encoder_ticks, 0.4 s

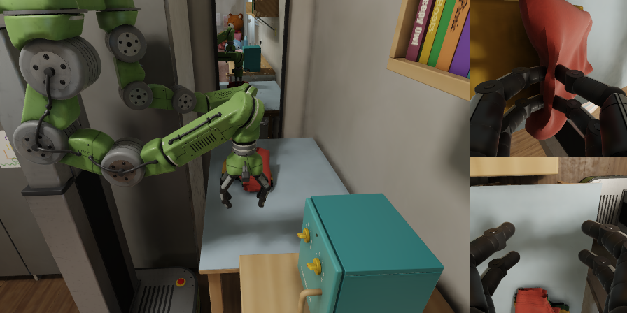R joints -4 -27 78 67 106 163 -70, 443 -174 976, -1 0 -100, -100 0 1, 70, tips 18 -43 147, 18 43 147, -18 43 147, -18 -43 147. L joints 28 0 61 30 158 133 -163, 496 295 882, -1 -50 -87, 0 -87 50, 2, tips 19 11 145, 18 -7 143, -18 -9 145, -18 8 144. Torso joints 760. Base. Camera 407 -785 1444, 2 88 -48, 100 -4 -2
2007,1739,2935,2810,3259,3906,1254,70,18,-43,147,18,43,147,-18,43,147,-18,-43,147,2367,2048,2748,2389,3845,3560,190,2,19,11,145,18,-7,143,-18,-9,145,-18,8,144,760,0,0,2048

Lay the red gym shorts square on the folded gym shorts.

2007,1738,2935,2810,3258,3906,1254,70,18,-43,147,18,43,147,-18,43,147,-18,-43,147,2390,2075,2709,2377,3860,3531,180,0,19,-19,126,18,30,115,-18,32,114,-18,-31,114,760,0,0,2048
